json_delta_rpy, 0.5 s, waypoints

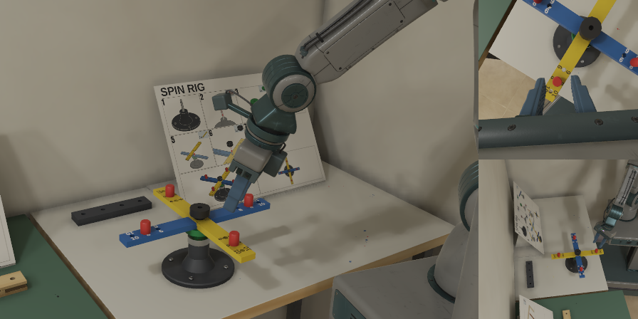R 263 365 195, 26 23 -94, 75 -66 5, 34. Camera -607 749 641, 85 -38 -37, -39 -92 5

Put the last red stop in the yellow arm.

{"arm": {"position": {"x": 13.9, "y": 16.7, "z": 61.2}, "rotation": {"roll": -11.4, "pitch": 11.5, "yaw": 11.1}}}
